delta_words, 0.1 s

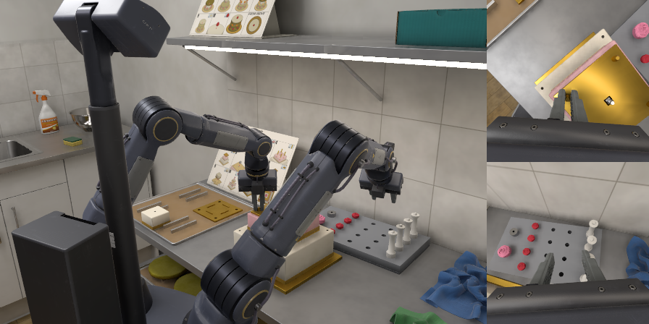R 402 544 1201, 31 77 56, 87 0 -49, 46. L 28 565 1208, 2 97 25, 100 0 -5, 9. Base. Camera 749, -1 33 94, 100 3 0

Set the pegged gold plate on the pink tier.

R right 0 L down 1 tipaway 0 open 21 B500500500
